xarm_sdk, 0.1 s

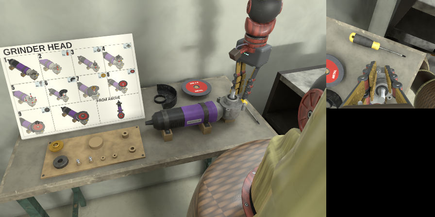R 437 -228 900, 2 -1 -100, -97 -23 -1, 21. Camera -31 256 1345, 71 -29 -64, -39 -92 -2
arm.set_servo_cartesian([436.5, -227.9, 900.2, -179.2, -0.8, -76.9])
arm.set_gripper_position(135)

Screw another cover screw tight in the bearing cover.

arm.set_servo_cartesian([440.4, -242.8, 899.3, -179.9, -0.2, -76.9])
arm.set_gripper_position(112)
